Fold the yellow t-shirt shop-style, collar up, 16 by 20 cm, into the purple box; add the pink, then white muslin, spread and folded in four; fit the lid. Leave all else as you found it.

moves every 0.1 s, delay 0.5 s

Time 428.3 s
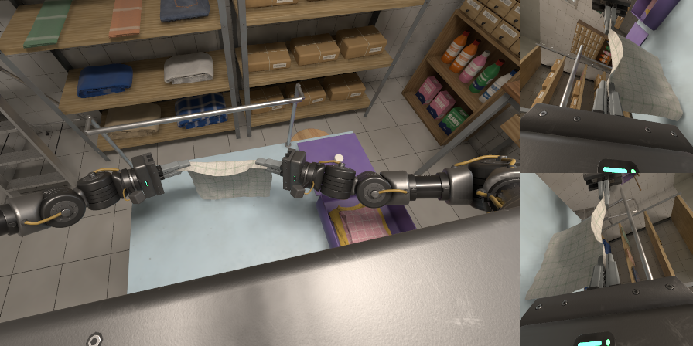C560 R496641337410522538491406532002e617605302 L449641335587522545493594468002e357586263 E488560

R501514481493500496500 L502513481493500503500
R501513481494500497500 L502514481493500503500
R502513482494500497500 L502514481493499503500
R502514481493500497500 L501515481493499503500
R501515482493500496500 L501515482493500503500
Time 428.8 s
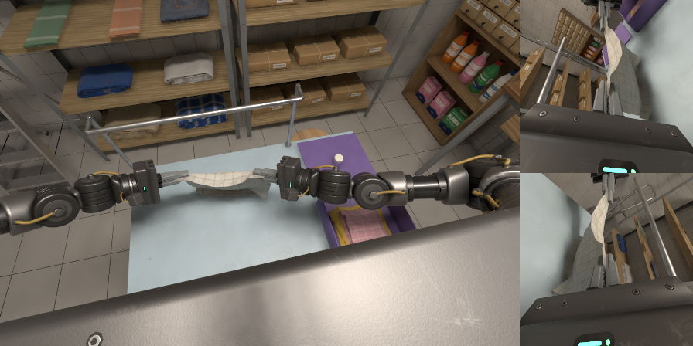C560 R495647330413535535484413547002e617606301 L449647328585534540487587453002e355585262 E488560

R500516482493500496500 L501515483493500503500
R500515483494500496500e496504500 L500515483493500504500e500499501
R500515482494500496500e497504499 L500515482494500503500
R501515482494501496500e496505498 L501515483494500503500
R501516482494501497500 L501516483494499503500
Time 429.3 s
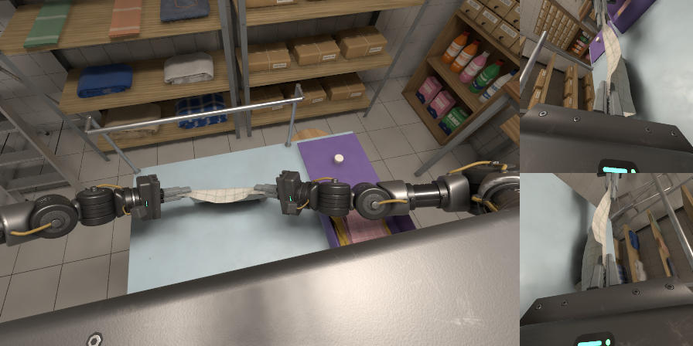C560 R496654320415543531479420557002e617608299 L450655318582543536483580442002e354586259 E488560

R501516483494500497500 L501516483494499503500
R501516483494500496500 L501516482494500503500
R501516483494500496500 L501516483494500503500
R500516483494500496500 L500516483494500504500
R500516483494500496500 L500516483493500504500
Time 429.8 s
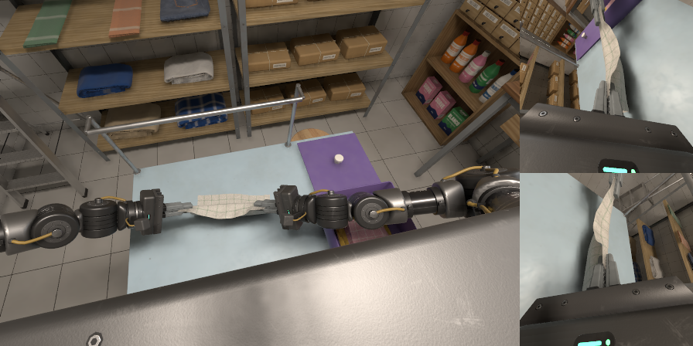C560 R496662311419552526475428565002e615611297 L450662310580552531479572434002e354586259 E488560

R501516483494501496500 L501516483494500504500
R502517483494501496500 L501516483494500504500
R501516483494500496500 L501517483494500504500
R500517483494499496500 L500517484493500504500
R500517484494500495500 L500517484494500504500e504504505
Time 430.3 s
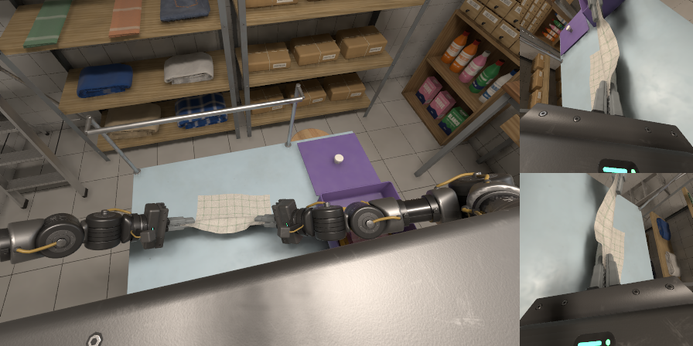C560 R496670303422559520471437572002e613614296 L450670301576559526476563426002e355589258 E488560

R501517484494500495500 L500517484494500504500
R501516484494500496500 L501517484494500504500
R501517484495500496500 L501517484494500504500
R501517483495500496500 L501516483494500504500
R501516483495500496500e492505499 L501516483495500503500
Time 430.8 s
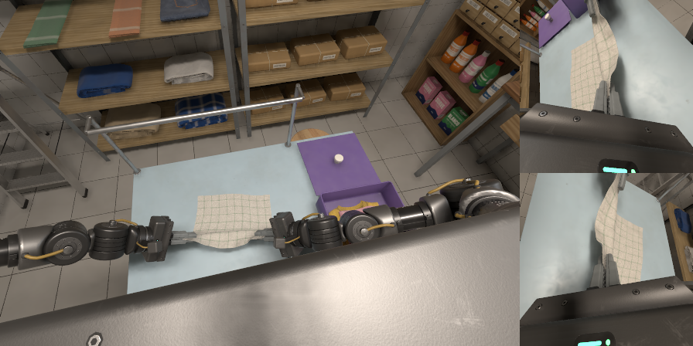C560 R497679294427566514467447578002e610617294 L450679293572567519472553420002e357592259 E488560

R501515483496500497500e493505498 L500515483496500503500
R501515484497500497500 L500515483496500503500
R501515483497500497500 L500515483496500503500
R500514482496500497500 L501515483497499502500
R501514483 L501514483497499502500
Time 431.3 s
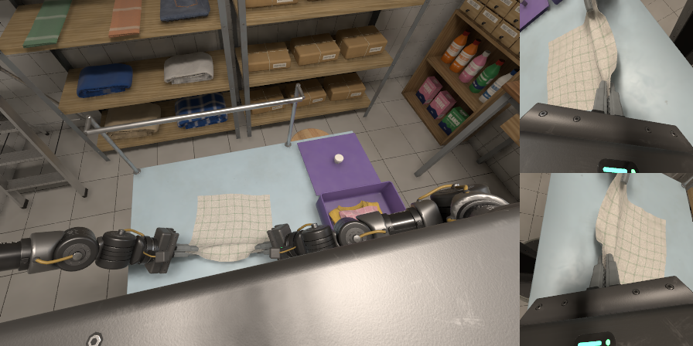C560 R497687286432573508464457583002e606620293 L451687284567573512469543415002e359595260 E488560

R501510487498500499500 L501511486
R500507490499500499500 L500507491498500501500
R500503496 L500503495
hold
hold
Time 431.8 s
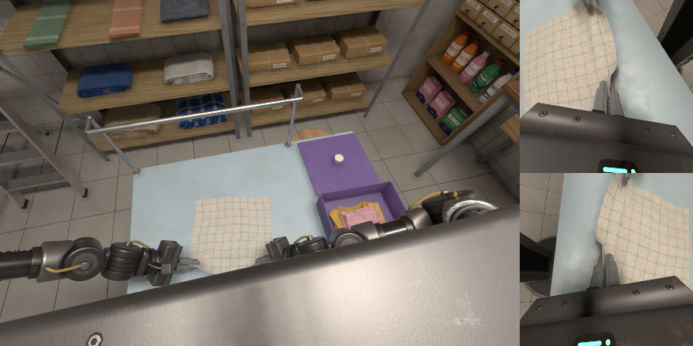C560 R497695277435576503462464585002e603624290 L451695276564576508468536412002e361599258 E488560

R500500500
hold
R500498500499501500500 L500498501
R500494501498502500500 L500494502499498500500
R500488503497503500500 L500488503498497500500
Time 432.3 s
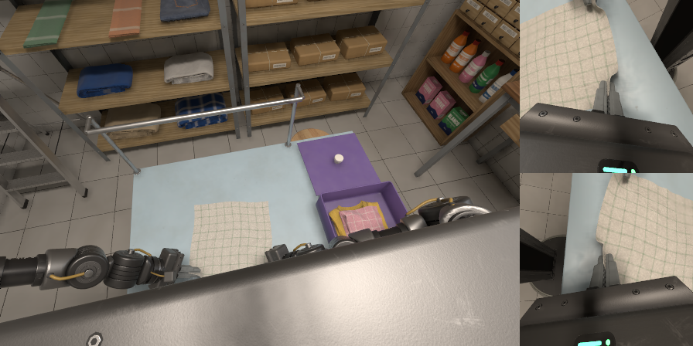C560 R497697274436577502462466586002e603625288 L451697272563577506468534412002e362601257 E488560

R500483505497505499500 L500483504496495500500
R499480507496506499500 L500481507496494500500
R499480509495506500500 L500480508495494500500
R500481511495506500500 L500480510495494500500e496487508
R500482512495507499500 L499482512495494500500
R499483513495507499500 L500483514495493500500
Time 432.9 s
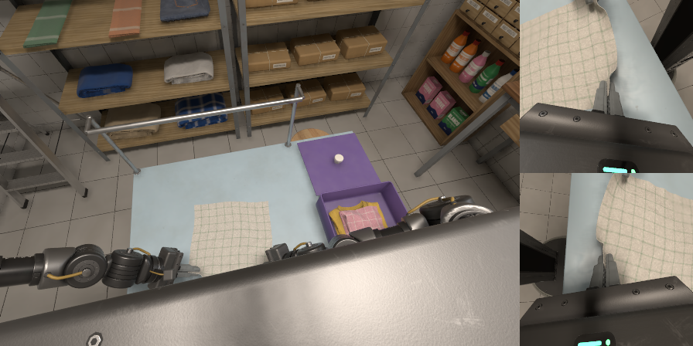C560 R497694275436577502464468588002e604624289 L451694273563577507470532410002e360598257 E488560

R499484514495507499500 L500484515494493500500
R499485516495507500500 L500485516494493500500
R500487517494507500500 L499487517494493500500
R500490519494507499500e496487521 L500489519495493500500
R499492521494507499500 L500491521495493500500
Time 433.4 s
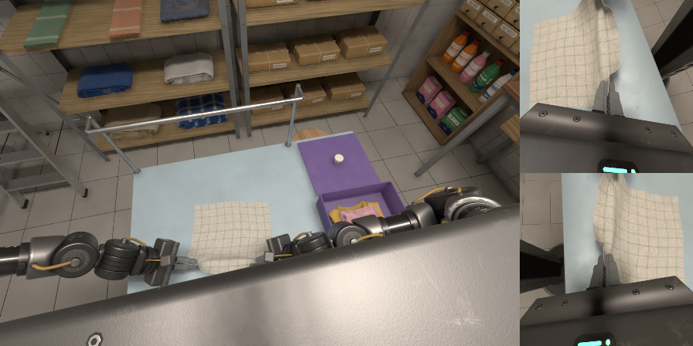C560 R497684280438578503475476594002e605621294 L451685278562578507480524405002e358593260 E488560

R499494521494507499500 L499494521494493500500
R499495521494507499500 L498496521494493500500
R499496522495507499500 L499496521495493501500
R499497521495507500500 L500497521495493501500
R500499522495507500500 L500499522495492500500e507496514
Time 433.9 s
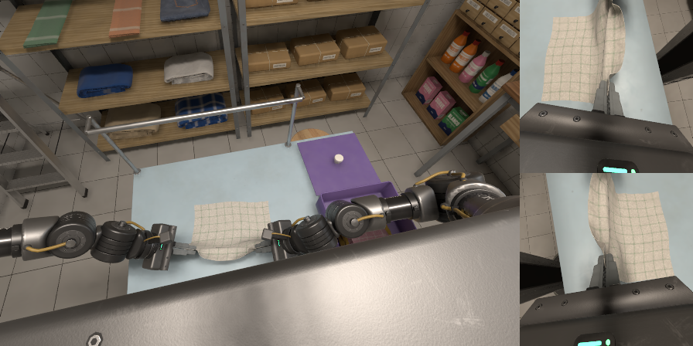C560 R497678289439579504486485598002e603615303 L451678287561579507493515401002e358588265 E488560

R500502522494507499500 L499501522494492500500
R499504521494507499500 L499504522494492500500
R499508520494508499500 L499508521494493500500
R499510519495508500500 L499510519495493500500
R500512518495507500500 L499512518495493501500
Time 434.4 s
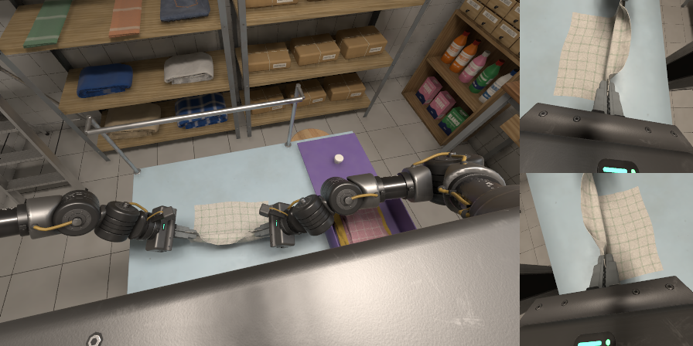C560 R496676299440580503499495600002e602611309 L450676298560580507505505400002e361586271 E488560

R500513517495507499500 L500513517495493501500
R500513517495507499500 L500514517495493501500
R499514517495507500500 L499514516495493500500
R499516515495507500500e493502502 L499515515495493500500
R500517513495507499500 L499517513495493500500
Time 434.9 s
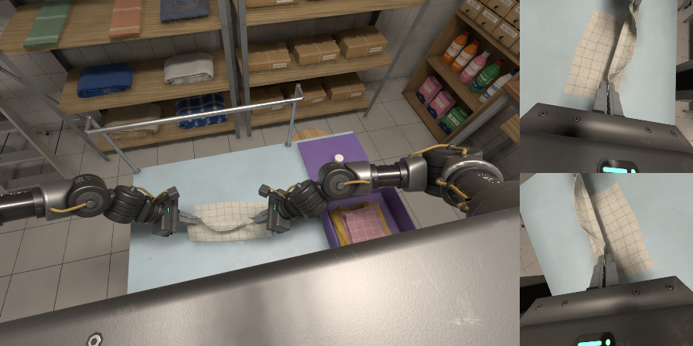C560 R496679310441581503512505599002e600610311 L450679308559580507518495402002e366588276 E488560

R500517512495506499500 L499518512495493500500
R500518512496506500500 L500518511495494500500
R500519511496505500500 L500518511496495501500
R500517508497505499500 L500517509497496501500
R500512505498503499500 L500513506498497500500
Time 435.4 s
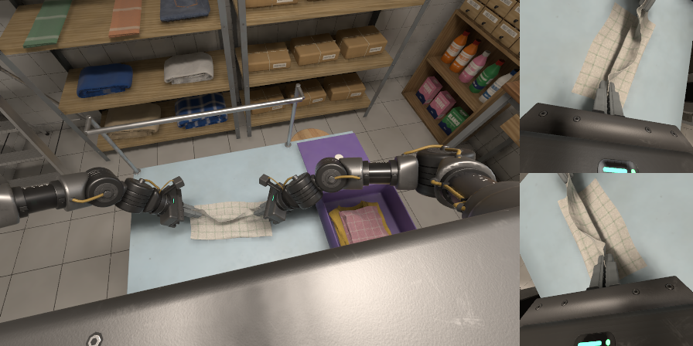C560 R496687318442581503524514596002e596611312 L450687317558581507530487406002e372592280 E488560

R500507502499502500500 L500508503499498500500
R500503501
R500501500
hold
hold
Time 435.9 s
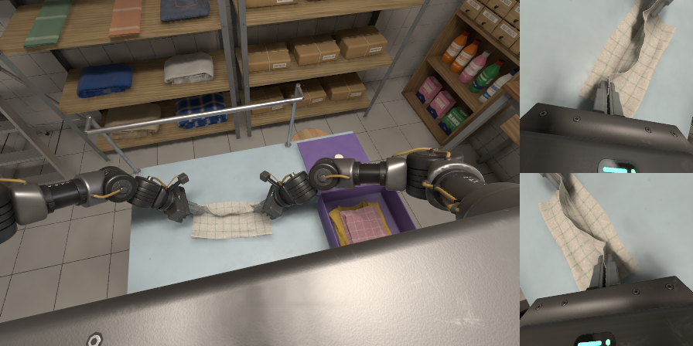C560 R496696323443582502533520592002e592614311 L449696322557582506538480410002e378598282 E488560

hold
hold
hold
R500498500498499500500 L499498500498500499500
R500497499495499501500 L499497499495501498500
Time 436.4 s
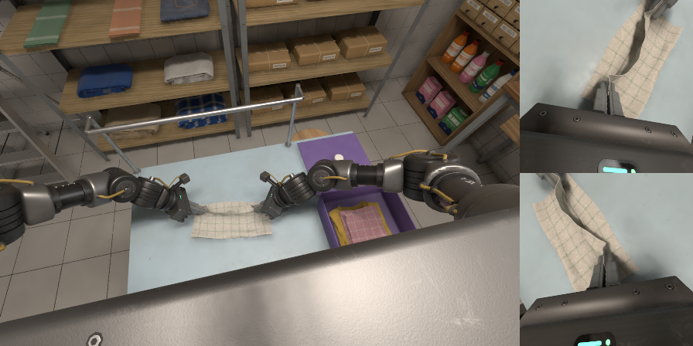C560 R496697324443582503534521592002e592614311 L450697322557582506539479410002e379598283 E488560

R500495499493498503500 L500495499493502497500
R501494498491497504500 L501494499491503496500
R501493499490497504500 L500493499490503496500
R501493499489497503500 L500492498490503496500
R500492498489497503500 L499492498490503495500
R500492498490497504500 L499493498490503495500
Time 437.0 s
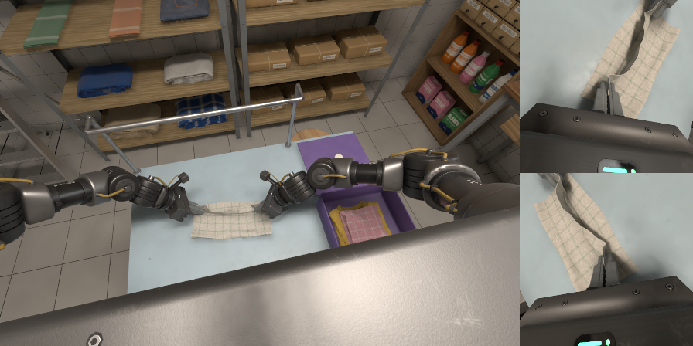C560 R496696324442581498532525591002e592614312 L449696322558581502538475411002e380597284 E488560

R500493498490497504500 L500493498490503496500
R500493498490497504500 L500493498490503496500
R501492498489497504500 L500492498490503496500
R501492498489497504500 L500492498490503495500
R501492499490497504500 L499492498490503495500
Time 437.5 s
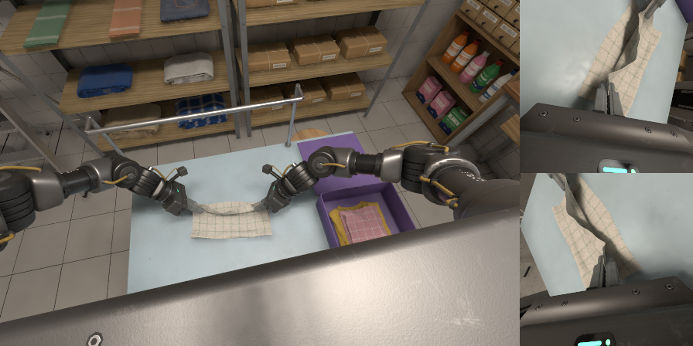C560 R496693323437576481526542587002e591611315 L449693321564575486531458415002e385596290 E488560

R501493499491497503500 L499493498490503496500
R501494499492497502500 L500494499492503497500
R500496499494498502500 L500496500495502498500
L500498500
R500499499
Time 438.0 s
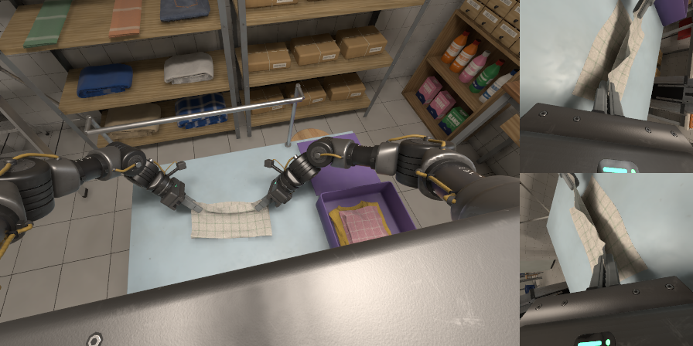C560 R496689322434566465518559579002e587609318 L449689320568566470523441422002e394595296 E488560

hold
hold
hold
hold
hold
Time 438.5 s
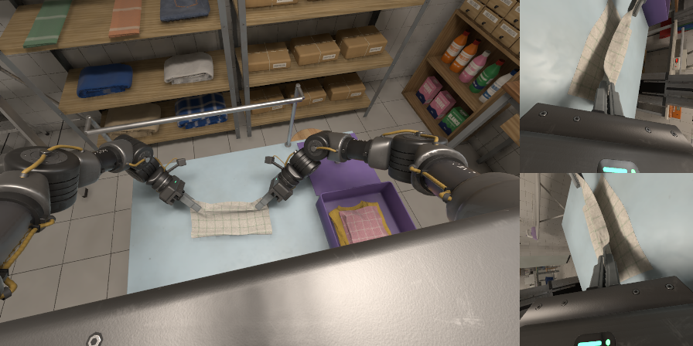C560 R496687322433560457513567573002e584609319 L449687320570560462518433428002e401595299 E488560

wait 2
R500502500 L500502500
R501505501501500500500 L501504501501500500500
R501508502502500500500 L501507502
R501509503503500499500 L501509503502500501500
R501510503 L501511503503500501500
R501511504502500499500 L502511504503500501500
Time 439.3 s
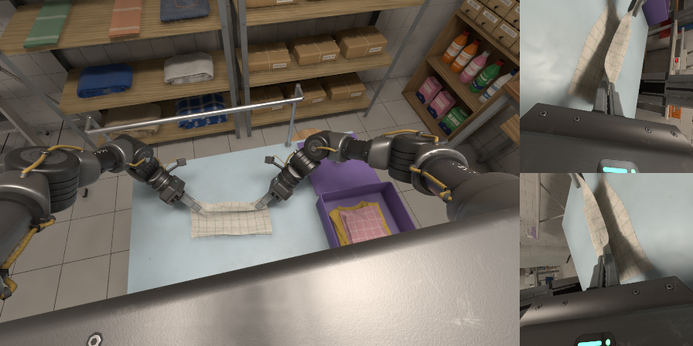C560 R497687322433560457513567573002e584609320 L449687320570560462518433428002e401595299 E488560

R501511504503500500500 L501511504503500500500
R501510503503500500500 L501510504502500500500
R501508502 L501508502502500501500
R500505502501500499500 L501505502
R500503501 L500503501
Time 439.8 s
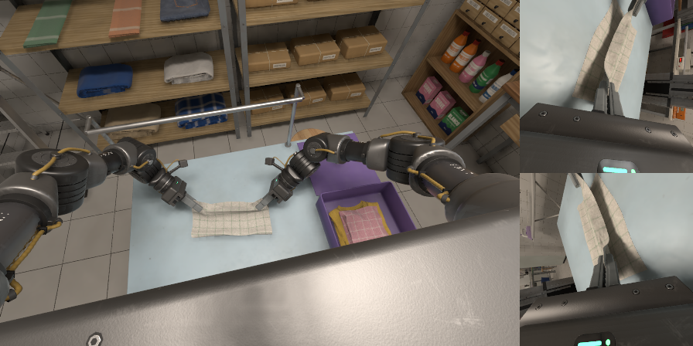C560 R497691323433562459514565575002e582610319 L449691321569562464519436426002e405598299 E488560

R500501500501500500500
hold
hold
hold
R500498501500500500506 L499499501500500500510
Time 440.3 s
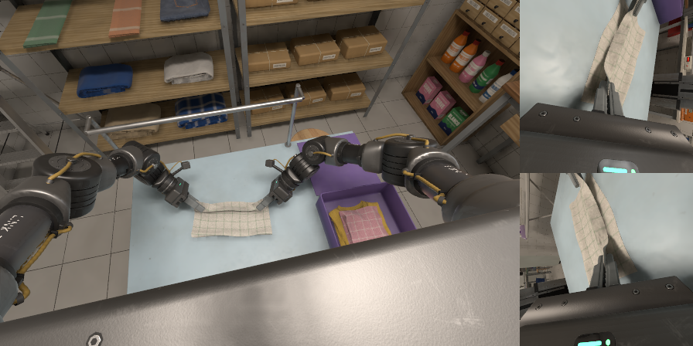C560 R497695324434564461514562577002e580611319 L450695323569564466519438424002e408600299 E488560

R501497503500500500509 L498498502500500500509e497497501
R502497505 L497497504
R503497505500500500505 L497497504500500500507
R502497504 L498496504
R502497504500500500505 L498497504500500500510
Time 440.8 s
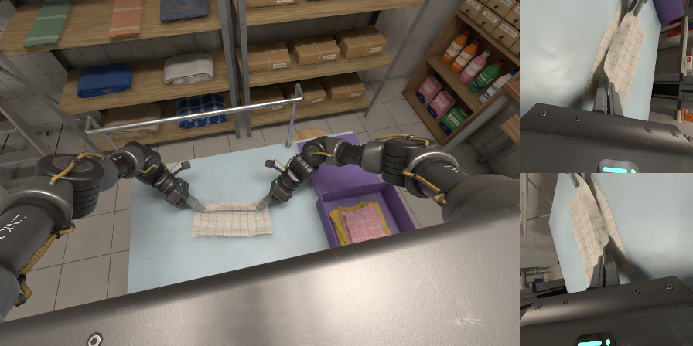C560 R497695324433564461514561578002e581611319 L450695323569564466519438424002e409600299 E488560

R502497504 L498497504
R503497504500500500505 L498497504500500500505
R503497504 L497497504
R503497504 L497497504
R503497504 L497496504
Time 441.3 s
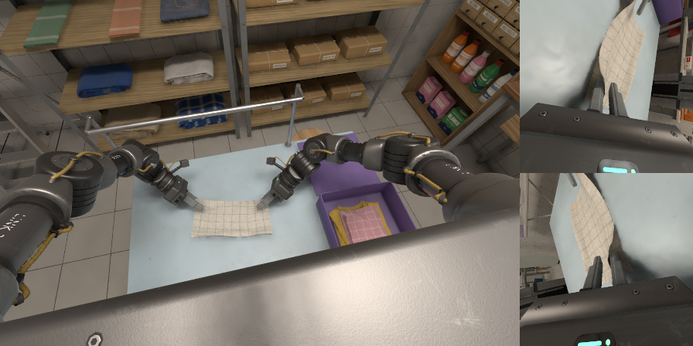C560 R498694326433564461514561578021e581610320 L449694325569564466519438424020e409599299 E488560

R504496504500500500503 L496495503500500500503
R505494505 L494494504
R506491506 L492492505
R507489506 L492490506
R507489505500500500504 L493488505500500500505
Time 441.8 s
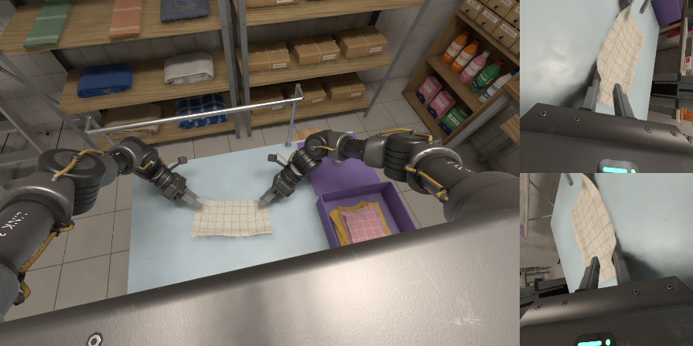C560 R500692329433564461514561578026e582608321 L447692327569564466519438424026e410598300 E488560

R507489504 L494487505
R505487503500500500503 L492483509
R500500500 L500500500500500500500
hold
L500500501500500500500
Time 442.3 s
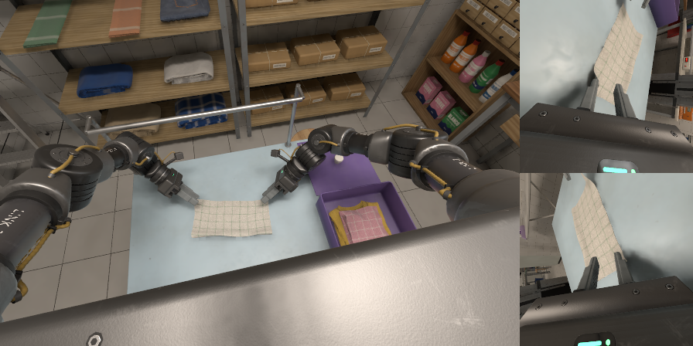C560 R503688331433564461514561578033e585606322 L444689328569564465519438424034e408596301 E488560

R500500500 L499501501501500500503
L500501501
R500501499500500500504 L500500501500500500506
R500500496 L500500498
R501499492 L502499493
